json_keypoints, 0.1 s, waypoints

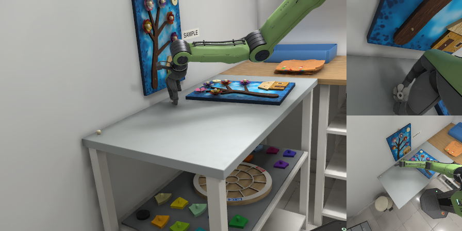R 459 -553 24, 0 0 -100, -14 -99 0, 18, tips 15 23 124, 15 68 125, 6 44 72, -10 40 63. Base. Camera 925 603 379, -35 -88 -32, -91 40 -10
{"arm": {"points": [459.0, -552.4, 144.0, 461.4, -533.6, 24.0, 455.9, -571.5, 24.0], "thumb": [14.9, 22.6, 124.3], "index": [15.0, 68.2, 125.3], "middle": [6.4, 43.6, 71.8], "ring": [-9.9, 40.4, 63.5]}, "base": [0.0, 0.0, 0.000]}

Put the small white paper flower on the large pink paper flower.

{"arm": {"points": [466.9, -538.3, 166.4, 469.0, -520.8, 46.3, 464.0, -557.2, 46.5], "thumb": [15.2, 23.9, 123.9], "index": [15.1, 67.1, 124.5], "middle": [6.3, 43.5, 73.0], "ring": [-10.0, 40.4, 64.3]}, "base": [0.0, 0.0, 0.001]}
